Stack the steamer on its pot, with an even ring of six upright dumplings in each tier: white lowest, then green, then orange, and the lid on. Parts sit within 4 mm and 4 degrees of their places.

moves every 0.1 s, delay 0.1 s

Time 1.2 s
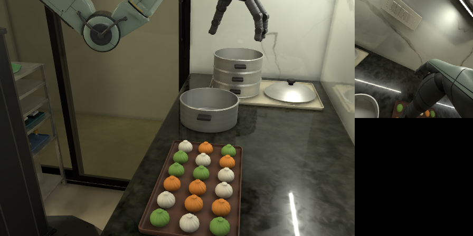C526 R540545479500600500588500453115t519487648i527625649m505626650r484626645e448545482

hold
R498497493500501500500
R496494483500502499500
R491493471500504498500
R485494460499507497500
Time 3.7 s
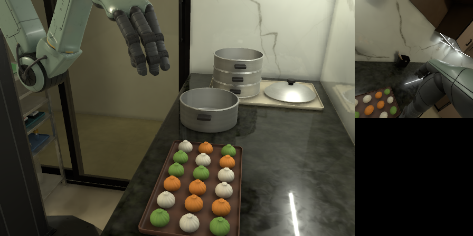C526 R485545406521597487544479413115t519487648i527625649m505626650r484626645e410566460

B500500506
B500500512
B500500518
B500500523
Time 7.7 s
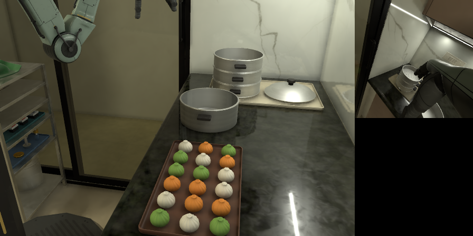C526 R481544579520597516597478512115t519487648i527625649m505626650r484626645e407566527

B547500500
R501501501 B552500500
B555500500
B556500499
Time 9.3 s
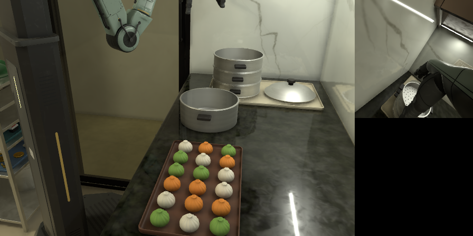C526 R530545602521597513598479501115t519487648i527625649m505626650r484626645e450566558

R500500499 B500500462
B500500475
B500500490
R499500502
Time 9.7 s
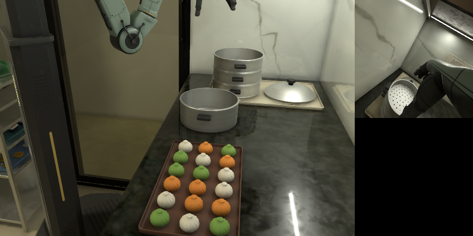C526 R536545591522597512598479493115t519487648i527625649m505626650r484626645e452566554

hold
hold
hold
R500501499
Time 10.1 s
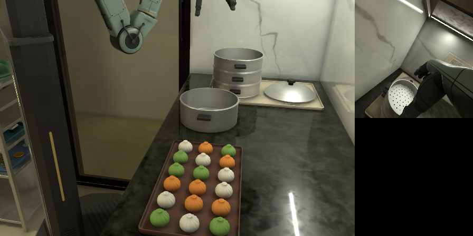C526 R536545592522597512598479494115t519487648i527625649m505626650r484626645e452566555

R500506496500498499500t500503501i500496501m500496500r500496500
R501511493499497499500t500507501i500493501m500493500r500493500
R501516492498496499500t500510501i500490501m500490500r500490500
R500520492498495498500t500511500i500490500m500489500r500490500
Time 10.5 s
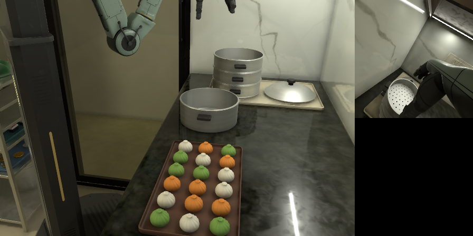C526 R536550590522597511597478498105t520494649i527617650m505619650r484619645e448568551

R500521492499495498500t500510500i500490500m500489500r500489500
R500520493499494498500t500511500i500490500m500489500r500489500
R501520494498494498500t500511500i500490500m500489500r500489500
R501521494498494498500t500511500i500490500m500489500r500489500
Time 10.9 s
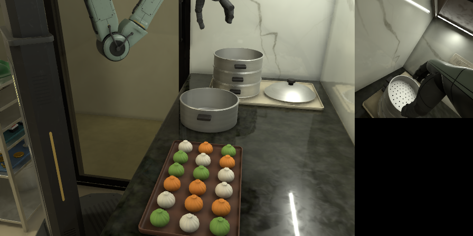C526 R536559587524596510597475508078t520507649i527604650m505605650r484605645e439571544

R501522493498494497500t500511500i500490500m500489500r500489500
R500521493498493497500t500510500i500490500m500489500r500489500
R500521494498493498500t500510500i500489500m500489500r500489500
R500521494498494498500t500509500i500489500m500489500r500489500
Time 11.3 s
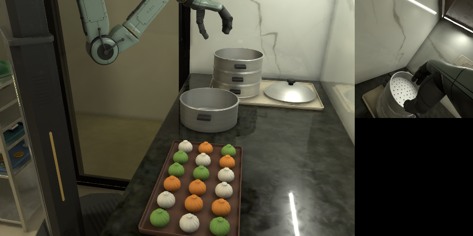C526 R537568584526596510594472519052t520520649i527592650m505591650r484591645e431572538

R500521494498495498500t500509500i500489500m500489500r500489500
R500522494498495498500t500509500i500493500m500495500r500495500
R501521495499495498500t500508500i500494500m500495500r500495500
R500519496499496498500t500507498i500493498m500497499
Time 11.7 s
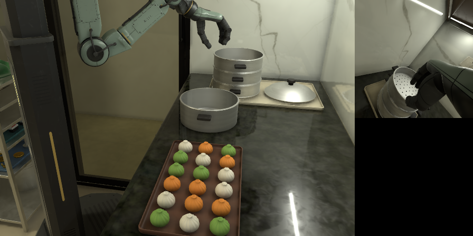C526 R537578581528595509592470527031t520531649i527581650m505582650r484582645e424572535

R500512498t500500499i500498500m500499500r500499500
Rt500501500m500499500r500499500
Rt501508498i500496499m500498499
Rt500498501i500501500m500499500
